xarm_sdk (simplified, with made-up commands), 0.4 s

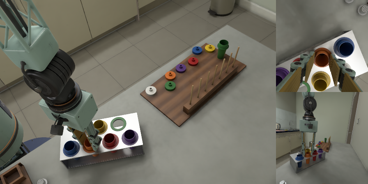R 275 -465 916, 0 0 -100, -34 94 0, 41. Base. Camera 174 -884 1633, 39 48 -79, 70 -71 -9
arm.set_servo_cartesian([275.0, -465.2, 915.8, -179.9, 0.1, -160.0])
arm.set_gripper_position(200)
base.move(0.0, 0.0, 0.0)

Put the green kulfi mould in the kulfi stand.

arm.set_servo_cartesian([275.0, -465.2, 921.3, -180.0, 0.2, -160.0])
arm.set_gripper_position(238)
base.move(-0.1, 0.0, 0.0)
